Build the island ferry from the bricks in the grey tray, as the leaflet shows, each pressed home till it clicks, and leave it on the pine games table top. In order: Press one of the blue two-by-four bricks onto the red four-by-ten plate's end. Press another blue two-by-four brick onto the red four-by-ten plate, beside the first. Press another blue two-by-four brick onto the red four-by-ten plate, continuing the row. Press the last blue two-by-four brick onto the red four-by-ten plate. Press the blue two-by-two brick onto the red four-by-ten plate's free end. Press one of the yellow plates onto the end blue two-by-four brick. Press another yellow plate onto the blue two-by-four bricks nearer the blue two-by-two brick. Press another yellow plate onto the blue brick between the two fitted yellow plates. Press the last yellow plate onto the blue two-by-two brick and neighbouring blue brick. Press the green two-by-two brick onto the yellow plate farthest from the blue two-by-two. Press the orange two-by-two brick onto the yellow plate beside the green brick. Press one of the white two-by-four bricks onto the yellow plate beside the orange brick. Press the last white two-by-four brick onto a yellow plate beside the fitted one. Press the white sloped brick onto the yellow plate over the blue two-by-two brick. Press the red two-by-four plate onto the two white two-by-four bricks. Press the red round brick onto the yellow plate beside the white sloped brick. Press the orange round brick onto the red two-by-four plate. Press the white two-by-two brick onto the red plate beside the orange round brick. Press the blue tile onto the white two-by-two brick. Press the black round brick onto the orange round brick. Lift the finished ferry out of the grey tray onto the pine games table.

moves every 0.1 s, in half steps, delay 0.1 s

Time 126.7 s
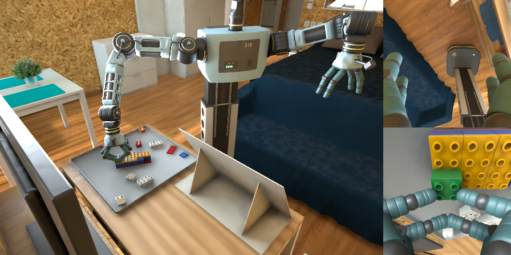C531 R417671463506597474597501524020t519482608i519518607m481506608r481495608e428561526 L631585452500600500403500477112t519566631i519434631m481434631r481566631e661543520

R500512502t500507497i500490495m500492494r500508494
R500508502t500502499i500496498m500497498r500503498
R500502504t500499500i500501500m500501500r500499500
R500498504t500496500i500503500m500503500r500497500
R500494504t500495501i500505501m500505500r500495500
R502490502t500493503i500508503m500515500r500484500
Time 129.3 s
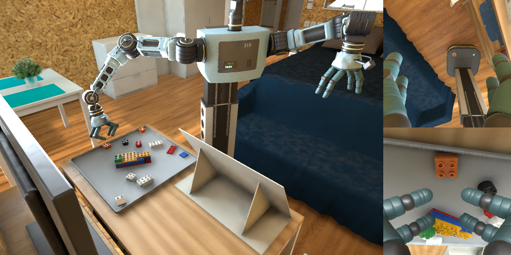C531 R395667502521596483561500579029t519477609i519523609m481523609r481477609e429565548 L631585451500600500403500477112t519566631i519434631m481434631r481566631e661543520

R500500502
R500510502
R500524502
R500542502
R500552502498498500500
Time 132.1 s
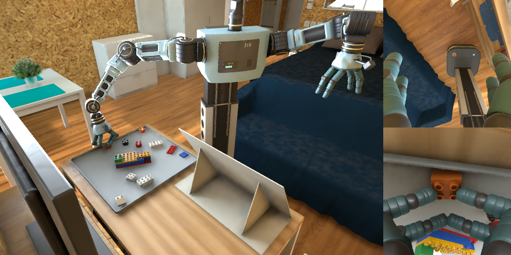C531 R395678502522596483561501579019t519482609i519518609m481506607r481495608e428572543 L631585451500600500403500477112t519566631i519434631m481434631r481566631e661543520

R502474502t500510494m500491493r500509493
R502446502t500507497i500489494m500495497r500506496
R506422498500504500500t500505498i500493496m500497499r500503498
R521414475500518500500i500491494m500496497r500504497e508444530
R539422446500534498500t500506496i500489493m500495496r500506496
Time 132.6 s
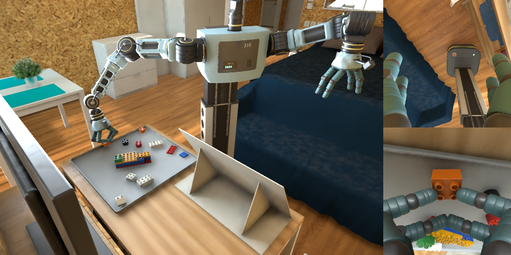C531 R395669501521596483562501578019t519482609i519518610m481506608r481494608e429564548 L630585451500600500403500477112t519566631i519434631m481434631r481566631e661543520

R557448419500550498500t500507496i500488493m500493495r500507495
R566472402498560498500t500508495i500487492m500492494r500508494
R570490398498562500500t500509494i500486490m500491493r500509493
R567498404498560500500i500485489r500509492
R557504421498550498500
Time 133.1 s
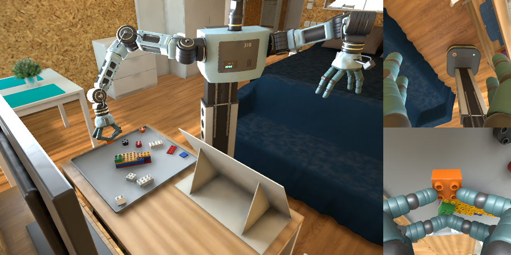C531 R408660481511596476589501545019t519482609i519518610m481505607r481495607e429554542 L631585451500600500403500477112t519566631i519434631m481434631r481566631e661543520

R547510439498540498500
R532512458498528498500
R521510475498518500500
R511506487498510500500t500508495i500487491m500493494r500507494
Rt500505497i500491494m500496497r500504497
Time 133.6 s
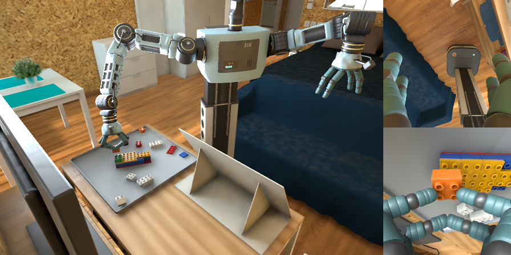C531 R415663471507596473597501526019t519482609i519518610m481505607r481495607e429552534 L631585451500600500403500477112t519566631i519434631m481434631r481566631e661543520

Rt500504498i500492495m500497498r500503498
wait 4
R500498502
hold
hold
R502510506
R504522508
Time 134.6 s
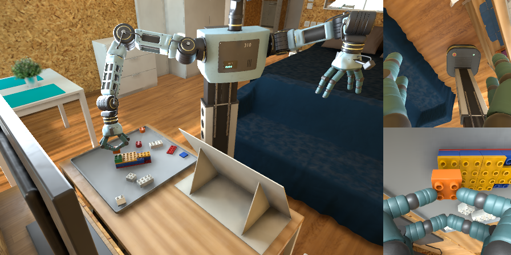C531 R415663471506596473597501525019t519482609i519518610m481506607r481494608e429553533 L631585451500600500403500477112t519566631i519434631m481434631r481566631e661543520

R504528506
R504526504
R502516502
R502508502
hold
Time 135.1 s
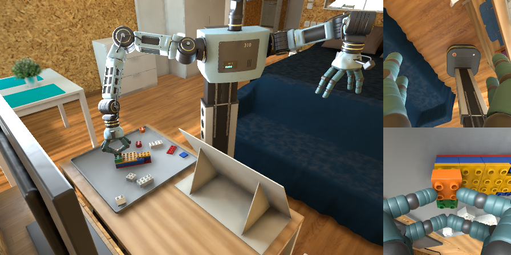C531 R415668471507596472597501525019t519482609i519518610m481506607r481494608e428555531 L630585451500600500403500477112t519566631i519434631m481434631r481566631e661543520

hold
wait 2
R502500502
R502500502500498500500
R502502502e498510504
R502502502
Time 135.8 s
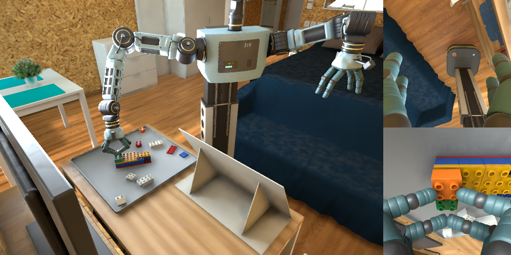C531 R415669471507596473597501526019t519482609i519518610m481506607r481494608e428556531 L631585451500600500403500477112t519566631i519434631m481434631r481566631e661543520

R500506502
R500510502
R502514500
R502518500t500505498i500491494m500496497r500505497
R502520500t500506497i500490494m500494496r500506496
